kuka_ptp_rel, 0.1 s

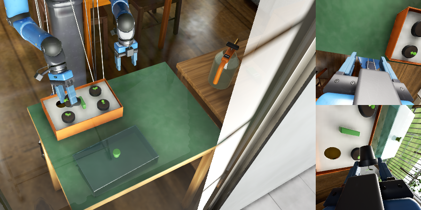R joints -13 -17 127 -5 -76 -107, 438 -149 160, 56 5 -83, 71 49 51, 54. L joints -16 -22 133 -3 -105 20, 308 159 141, 12 1 -99, 8 -100 0, 70. Torso joints 786. Base. Camera 1316 -313 1239, -52 36 -77, 43 89 12

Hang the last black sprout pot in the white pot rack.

R: PTP_REL {A1 -1.24, A2 -1.66, A3 0.60, A4 -2.13, A5 2.23, A6 -2.01}
R: GRIP(44.3)
